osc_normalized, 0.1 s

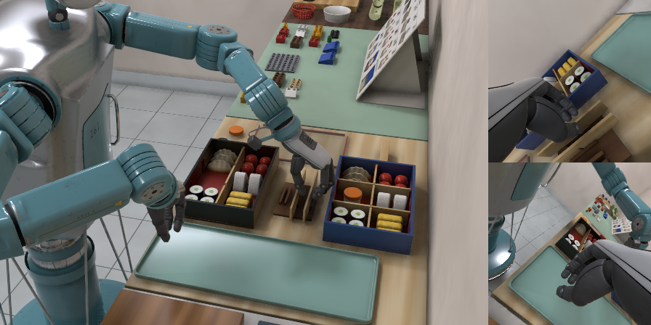R 358 -289 912, 0 0 -100, 17 99 0, 14, tips 15 32 124, 21 61 126, 4 61 125. L 620 -78 852, -1 0 -100, -98 22 1, 14, tips 15 -32 125, 21 -61 126, 5 -62 126. Base. Camera 550 -1079 1590, -6 83 -55, 100 6 -1

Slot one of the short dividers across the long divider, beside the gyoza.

[0.000, 0.000, 0.000, 0.000, 0.000, 0.000, 0.70, 0.000, 0.000, 0.000, 0.000, 0.000, 0.000, 0.000, 0.000, 0.000, 0.001, 0.000, -0.010, 0.000, 0.000, 0.000, 0.72, 0.000, 0.000, 0.000, 0.000, 0.000, 0.000, 0.000, 0.000, 0.000, 0.000, 0.000, 0.000]
